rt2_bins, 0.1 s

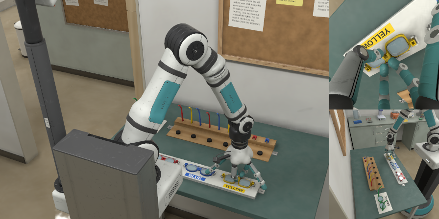R 386 -231 51, -1 0 -100, 100 -1 -1, 17, tips 0 -15 146, 108 -35 134, 9 13 146, -11 15 147, -112 -36 129. Base. Camera -775 -559 1146, 74 40 -55, 44 -89 -5

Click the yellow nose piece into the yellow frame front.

0 128 128 128 128 128 128 232 128 130 128 128 128 129 128 127 127 128 128 128 128 128 128 128 128 128
